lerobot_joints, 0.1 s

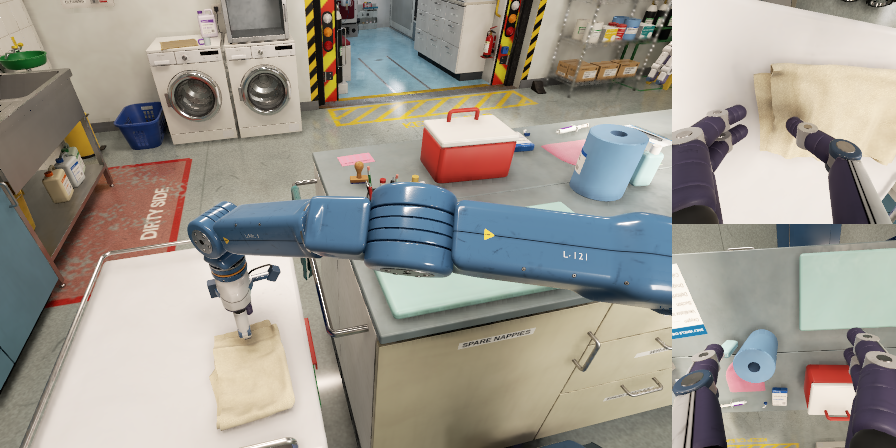R joints 162 0 76 0 -85 -90, 547 -225 422, 0 0 -100, 0 100 0, 126, tips 0 -75 146, 12 74 147, -12 74 147. L joints 135 73 45 -45 -70 -41, 374 765 78, -2 -1 -100, -99 -10 2, 40, tips 0 10 146, 12 -47 147, -12 -47 147. Torso joints 783. Camera -136 678 676, 79 -15 -59, -21 -98 -3
{"right_j1.pos": 161.8, "right_j2.pos": 0.0, "right_j3.pos": 76.4, "right_j4.pos": 0.0, "right_j5.pos": -84.5, "right_j6.pos": -90.0, "right_grip.pos": 100, "right_thumb_x.pos": 0.0, "right_thumb_y.pos": -74.9, "right_thumb_z.pos": 145.6, "right_index_x.pos": 11.5, "right_index_y.pos": 73.7, "right_index_z.pos": 146.7, "right_middle_x.pos": -11.5, "right_middle_y.pos": 73.7, "right_middle_z.pos": 146.7, "left_j1.pos": 134.8, "left_j2.pos": 72.5, "left_j3.pos": 44.9, "left_j4.pos": -45.3, "left_j5.pos": -69.7, "left_j6.pos": -40.7, "left_grip.pos": 32, "left_thumb_x.pos": 0.0, "left_thumb_y.pos": 9.6, "left_thumb_z.pos": 145.6, "left_index_x.pos": 11.5, "left_index_y.pos": -47.2, "left_index_z.pos": 146.7, "left_middle_x.pos": -11.5, "left_middle_y.pos": -47.3, "left_middle_z.pos": 146.6, "t1.pos": 782.6}

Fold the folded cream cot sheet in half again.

{"right_j1.pos": 161.8, "right_j2.pos": 0.0, "right_j3.pos": 76.3, "right_j4.pos": 0.0, "right_j5.pos": -84.6, "right_j6.pos": -90.0, "right_grip.pos": 100, "right_thumb_x.pos": 0.0, "right_thumb_y.pos": -74.9, "right_thumb_z.pos": 145.6, "right_index_x.pos": 11.5, "right_index_y.pos": 73.6, "right_index_z.pos": 146.8, "right_middle_x.pos": -11.5, "right_middle_y.pos": 73.6, "right_middle_z.pos": 146.8, "left_j1.pos": 133.7, "left_j2.pos": 72.3, "left_j3.pos": 44.6, "left_j4.pos": -44.4, "left_j5.pos": -69.4, "left_j6.pos": -41.1, "left_grip.pos": 31, "left_thumb_x.pos": 0.0, "left_thumb_y.pos": 9.2, "left_thumb_z.pos": 145.5, "left_index_x.pos": 11.5, "left_index_y.pos": -48.0, "left_index_z.pos": 146.5, "left_middle_x.pos": -11.5, "left_middle_y.pos": -48.1, "left_middle_z.pos": 146.4, "t1.pos": 782.6}
